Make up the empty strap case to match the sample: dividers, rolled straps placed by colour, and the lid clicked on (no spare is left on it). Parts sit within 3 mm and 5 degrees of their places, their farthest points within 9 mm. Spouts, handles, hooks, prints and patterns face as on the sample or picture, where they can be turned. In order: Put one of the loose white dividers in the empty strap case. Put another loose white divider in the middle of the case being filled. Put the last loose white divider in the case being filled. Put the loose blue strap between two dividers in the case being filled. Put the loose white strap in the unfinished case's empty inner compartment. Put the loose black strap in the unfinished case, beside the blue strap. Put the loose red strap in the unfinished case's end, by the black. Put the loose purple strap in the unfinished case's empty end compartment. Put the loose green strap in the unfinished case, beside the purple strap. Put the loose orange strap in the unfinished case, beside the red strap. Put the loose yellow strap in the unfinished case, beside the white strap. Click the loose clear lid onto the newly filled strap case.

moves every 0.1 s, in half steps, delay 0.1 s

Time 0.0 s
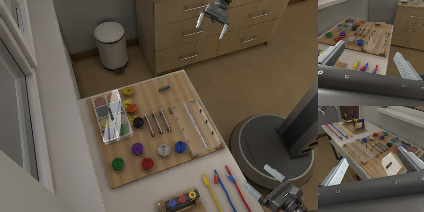C556 R560708493464527411409470528110e620638578 L586724331441524577581521555110e671654295

hold
B504500499
B515500498
B529500496
B543500494
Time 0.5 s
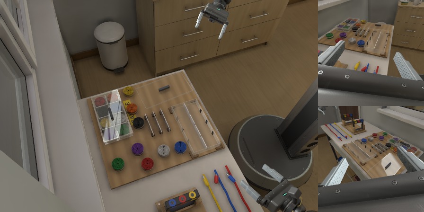C556 R556707493463527411409469529110e615638577 L581723331441524577581521555110e665654294

B554500492
B560500492
B562499491
B560499491
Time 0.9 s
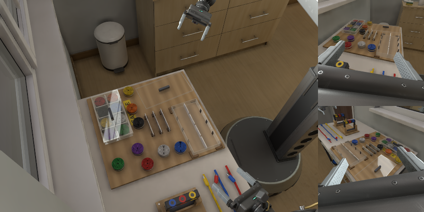C556 R535708491462527412409470530110e600638575 L557724328443524579582521553110e646654291

B553500493
B543500497
B530500496
B515500497
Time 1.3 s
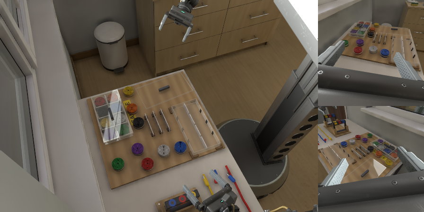C556 R514709490460527413410470532110e578638572 L533725327445524580583520551110e617654287

hold
hold
hold
hold
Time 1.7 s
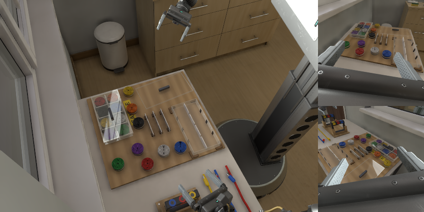C556 R515708490459527413410470532110e578638572 L533724327445524580583521551110e616654287

hold
hold
hold
hold
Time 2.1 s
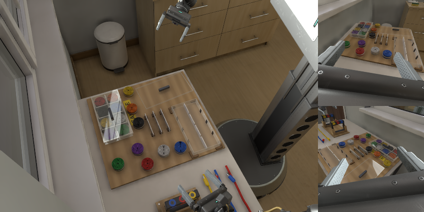C556 R513708490460527413410470532110e578638572 L532724327445524580583521551110e616654287

hold
hold
R498500499e502502504 L498500499e503502493
Re504506508 Le507504488
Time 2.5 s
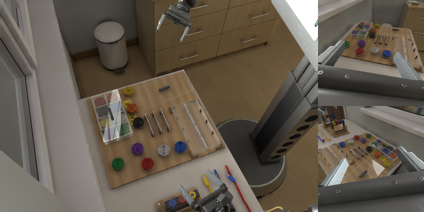C556 R514708490460527413410470532110e578638572 L533724327445524580583521551110e616654287

R500498500e505508509 Le510506485
Re507508511 Le510506485
Re506510512 Le511510483
R500498500e507512513 L500498500e512512482
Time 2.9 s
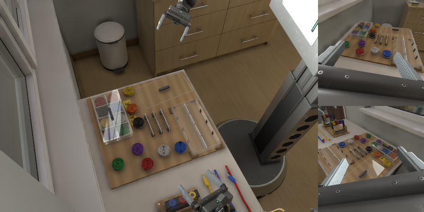C556 R514708490460527413410470532110e578639574 L533724327445524580583521551110e618656284

Re510514513 Le514512480
Re510514513 Le512512482
Re510516513 Le511514483
Re511516512 L500498500e511514483
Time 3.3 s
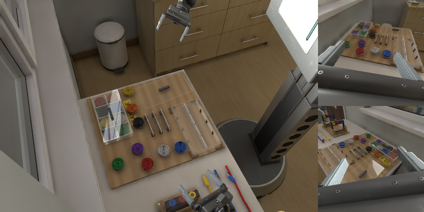C556 R514708490460527413410470532110e581643577 L533724327445524580583521551110e621659280

Re511518512 Le513516484
R500500500e511520512 Le513518484
Re512518510 L500500500e513516487
Re511518509 Le509516489
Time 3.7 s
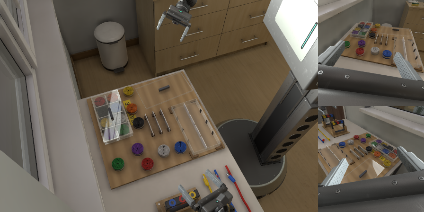C556 R514708490459527413410470532110e582646579 L532724327445524580583521552110e623661277

R500500500e508514506 Le508512491
Re506512505 Le505512494
R500502500e505508504 Le505508497
Re505504504 L500502500
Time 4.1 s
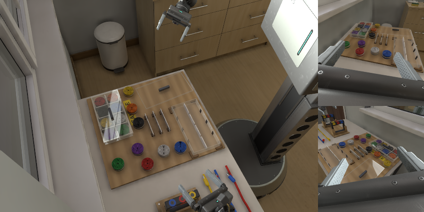C556 R514708490460527413410470532110e584649580 L532724327445524580583521551110e625664275

hold
hold
hold
hold
L492504516498500499460
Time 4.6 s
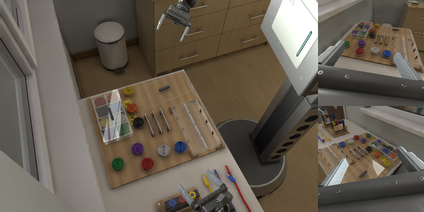C556 R514708490460527413410470532110e584649580 L532724327445524580583521551110e625665275

L481510536497500497460
L467516566494502492460
L456522586489504488460
L449526600486506486460
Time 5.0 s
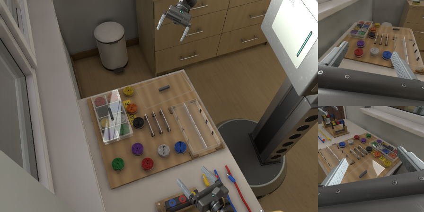C556 R514708490460527413410470532110e584650580 L528726336446528579584519550081e618668277

L446528601486504486460
L448528599486504486460
L449530600485504483474
L449532598484504485500
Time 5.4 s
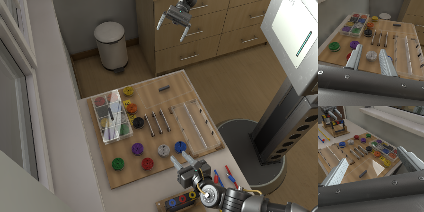C556 R514708490460527413410470532110e584650580 L517732356452541578588515545024e602672285

L448534599486504486500
L452536597486504486500
L452538597484504485500
L450542596484504485500
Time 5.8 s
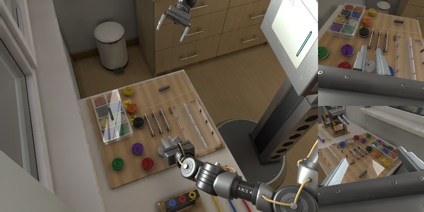C556 R514708490460527413410470532110e584650580 L508738373459551575590511542019e588676295

L451548595486504486500
L452556590486504486500
L457564584484504485500
L462572572486504486500
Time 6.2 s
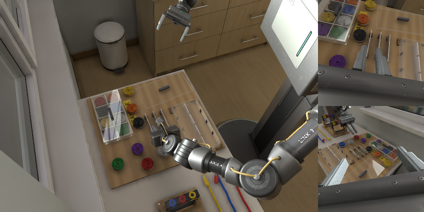C556 R514708490460527413410470532110e584650580 L497750395468564570593504538019e567679320

L472578557487504487500
L483564533
L493544512495500496500
L500524497
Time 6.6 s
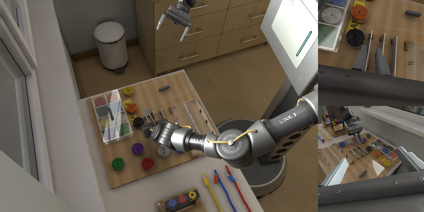C556 R514708490460527413410470532110e584650580 L492763405475570566594500535019e560682338

hold
hold
hold
hold
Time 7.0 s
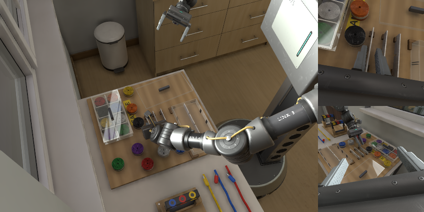C556 R514708490460527413410470532110e584650580 L492765404475571566594500535019e560682339

L500506500
L500514500
L500520500
L500520500502498501500
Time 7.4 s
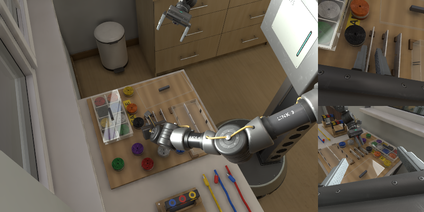C556 R514708490460527413410470532110e584650580 L492767405475571566594500535019e560683341

L500522500
L500522500
L500514500
hold
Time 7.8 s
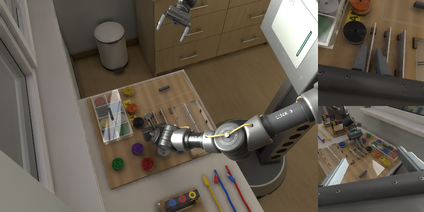C556 R514708490460527413410470532110e584650580 L492771405474570566593500536019e561685344

hold
L500500500500500500481
hold
hold
hold
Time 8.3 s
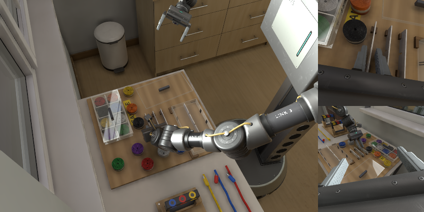C556 R514708490460527413410470532110e584650580 L492771405474570566593500536012e561685345

hold
hold
L500484500
L503468500500498500500
L510456503500486500500
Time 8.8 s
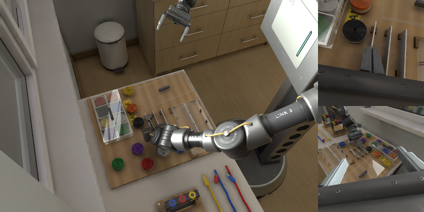C556 R514708490460527413410470532110e584650580 L492770405474571566593500536001e561684342

L524454509500472500500
L534460512500462500500
L537468515500460500500
L540476517502460501500
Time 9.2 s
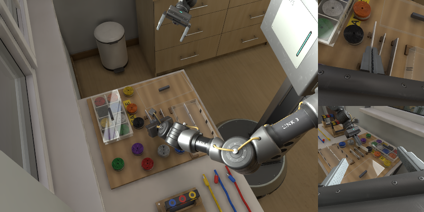C556 R514708490460527413410470532110e584650580 L496761406462571559584500554001e568687328

L542480518502460501500
L545486518500460500500
L546488517500460500500
L547490518500460500500
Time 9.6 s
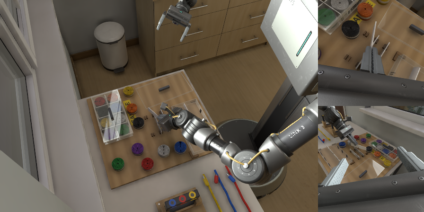C556 R514708490460527413410470532110e584650580 L505758410447571547566500575001e576694325

L547492518500458500500
L546494519500458500500
L545496518500460500500
L546496517500460500500
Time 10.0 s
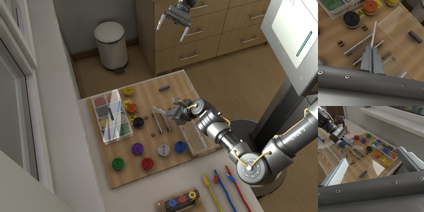C556 R514708490460527413410470532110e584650580 L513756413437571532545500589001e580700327

L546496517499458502500
L547500518499458502500
L547500518500460500500
L547502518500460500500
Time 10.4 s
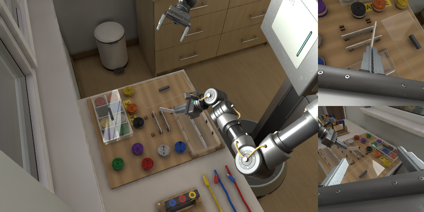C556 R514708490460527413410470532110e584650580 L522756417430570513519500598001e580703335

L546502517500458500500
L546504517499458502500
L546508517498458499500
L546512517498460499500
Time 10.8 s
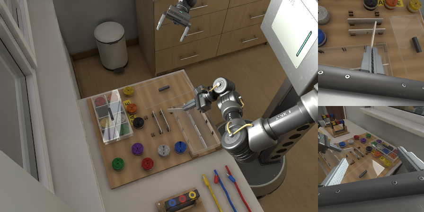C556 R514708490460527413410470532110e584650580 L532756420429570494491499600001e570698350

L544516515500462500500
L534520512499472502500
L521522509500484500500
L507516503
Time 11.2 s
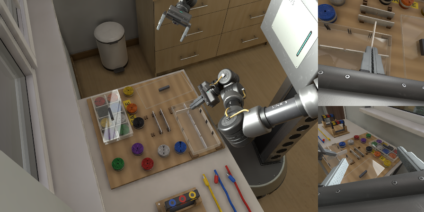C556 R514708490460527413410470532110e584650580 L541760423433570475465500594001e571701365

hold
L498500499500500500500
hold
L500500500
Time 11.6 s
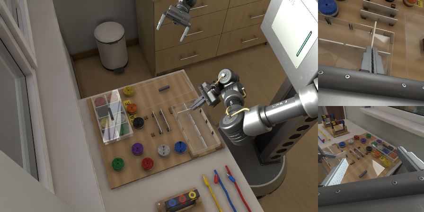C556 R514708490460527413410470532110e584650580 L541761424434571474464500593001e572702366

hold
L501504498
L503512497
L503522497
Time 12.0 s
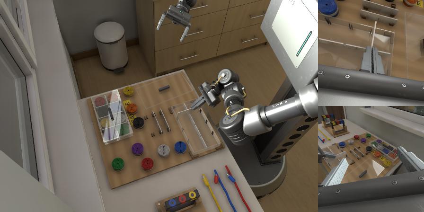C556 R514708490460527413410470532110e584650580 L542762423434570474464500593001e572702366

L501528498
L502530501
L502532501500502500500
L500532500
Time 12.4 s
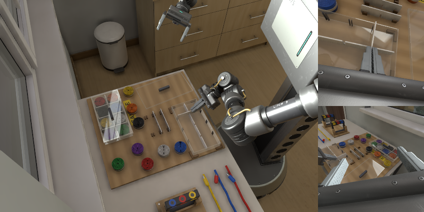C556 R514708490460527413410470532110e584650580 L542767423433570474464500593001e574704366

L500530500
L501522498
hold
hold
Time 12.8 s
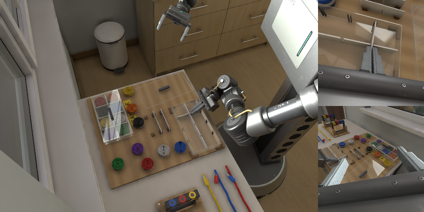C556 R514708490460527413410470532110e584650580 L542771423433570474464500593001e576706367

hold
L502512501501500498517
hold
hold
hold
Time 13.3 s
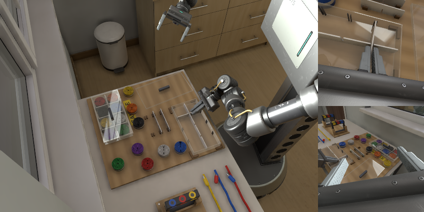C556 R514708490460527413410470532110e584650580 L542772423433570475464500593013e576706367

hold
L501498498
L501488498
R500500500 L501470498
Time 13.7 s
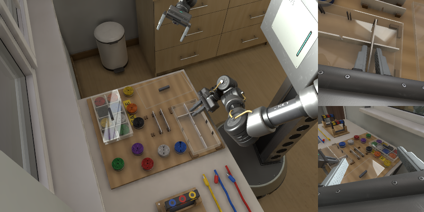C556 R514708490460527413410470532110e584650580 L542772423434570475464499593018e577706367

L494456498500506500500
L484454495498518499500
L474462491498530499500
L466474488500538500500
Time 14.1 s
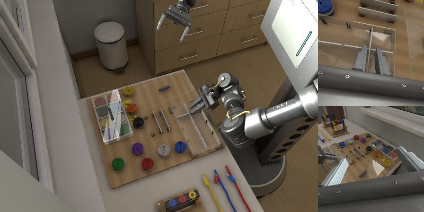C556 R514708490460527413410470532110e584650580 L539763423432571482474500597018e572702360

L465482487500540500500
L463488485500542500500
L462490487500542500500e518500424
L462492487500540500500e532510426
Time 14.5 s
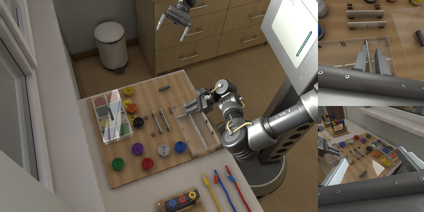C556 R514708490460527413410470532110e584650580 L533761420429571499499500600018e571700350

L462494487500542500500e541514428
L462496487502542501500e538510431
L463496485502542501500
L463498485500542500500
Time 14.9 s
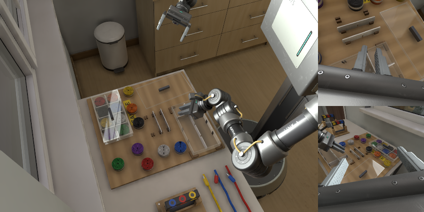C556 R514708490460527413410470532110e584649580 L525759418432571519527501596018e578702335

L463498485500540500500
L463500485501540498500
L463500485501540498500
L463502485498542499500
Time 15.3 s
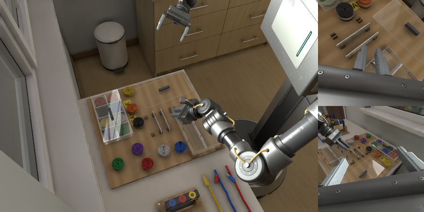C556 R514708490460527413410470532110e584650580 L518759415440571537553501585018e578697326

L463502485498542499500
L465502487500542500500
L465504487501540498500
L465506487501542498500
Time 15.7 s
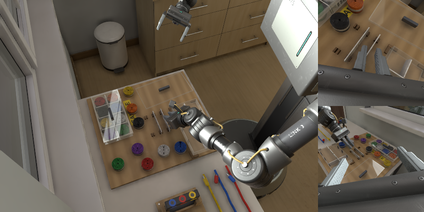C556 R514708490460527413410470532110e584650580 L510760412453571552575501566018e573689323

L465508487498542499500
L465512487500542500500
L472516490500534500500
L481522492500522500500
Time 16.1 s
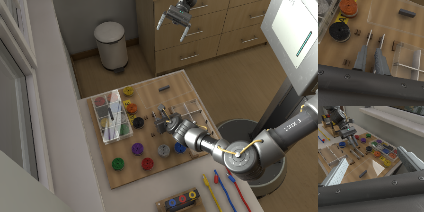C556 R514708490460527413410470532110e584650580 L503762409470571563590501543018e566683327

L488518496500512500500
hold
hold
hold
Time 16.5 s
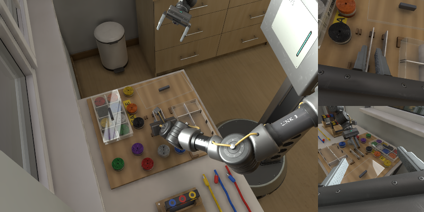C556 R514708490460527413410470532110e584650580 L501765408475571565594500535018e563682332

L501506498
L501514498
L501522498
L500524497498500499500
L500524497
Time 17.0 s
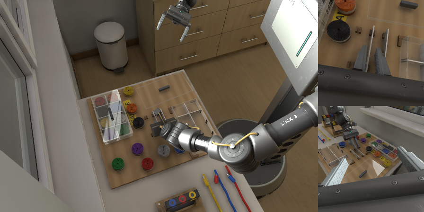C556 R514708490460527413410470532110e584650580 L501767408475571565594500535018e563683333

L500522500
hold
L500506500
hold
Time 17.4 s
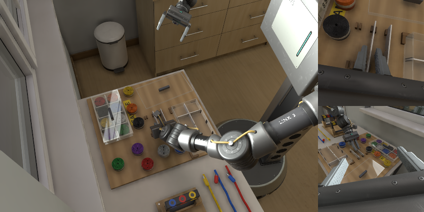C556 R514708490460527413410470532110e584650580 L501771408475572565594500535018e563685336

L501500498500498500481
hold
hold
hold
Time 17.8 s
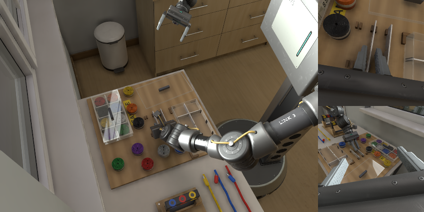C556 R514708490460527413410470532110e584650580 L501772408475572565593500536018e563685336

hold
hold
L500500500
hold
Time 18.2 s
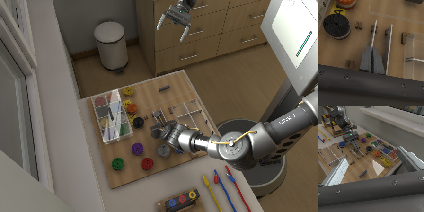C556 R514708490460527413410470532110e584650580 L501772408475572565593500536002e563685336

hold
hold
L500484500
L503468500500498500500
L510456500500486500500
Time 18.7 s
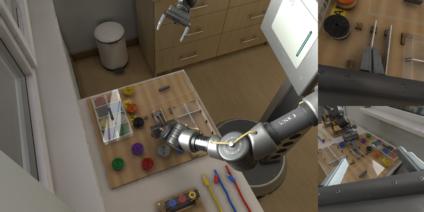C556 R514708490460527413410470532110e584650580 L501770408475572565593500536001e563685335

L520458501501472498500
L527462501500462500500
L533470501500460500500
L538476500502460501500
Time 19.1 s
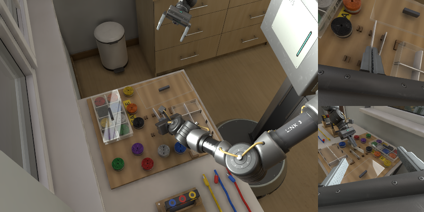C556 R514708490460527413410470532110e584650580 L505762408463572558584500554001e567684326

L538482500502460501500
L541486500500460500500
L543488501500458500500
L541490500500460500500
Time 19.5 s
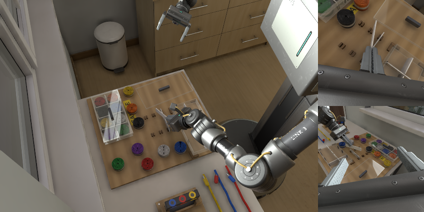C556 R514708490460527413410470532110e584650580 L514758408446572544563500577001e576691319

L543492501500460500500
L544494500500460500500
L544496500500458500500
L543496501499460502500
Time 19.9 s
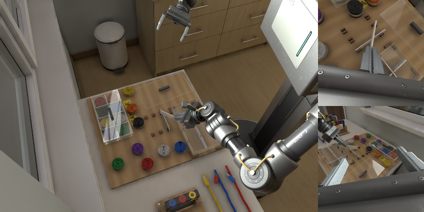C556 R514708490460527413410470532110e584650580 L522757408437572530543499590001e581696320

L543496501499460502500
L546498501500460500500
L546500501498458499500
L544502500498458499500
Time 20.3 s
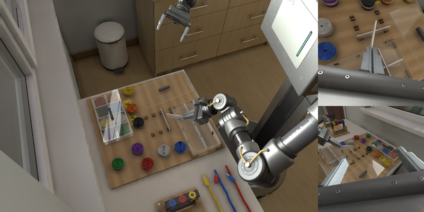C556 R514708490460527413410470532110e584650580 L531756408432572512516499599001e581700326

L542502498497460500500
L542504498499460502500
L542504498499458502500
L542510498500458500500
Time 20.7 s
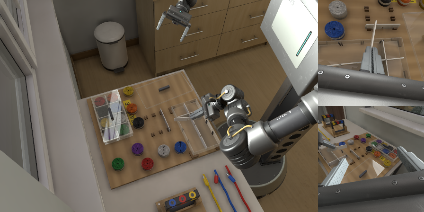C556 R514708490460527413410470532110e584650580 L540757408431572492488500599001e567693341

L541514500498460499500
L533520501498472499500e518528532
L520520501500484500500e519524515
L508516499e513514503
